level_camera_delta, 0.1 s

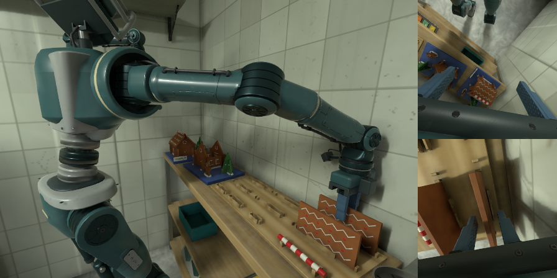R 368 303 447, 0 100 0, 90 0 43, 36. L -332 -62 942, 0 100 0, -79 0 62, 110. Base. Camera 385, 0 22 98, 100 0 0

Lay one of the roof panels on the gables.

R500500500500500500465 L500500500 B500500500
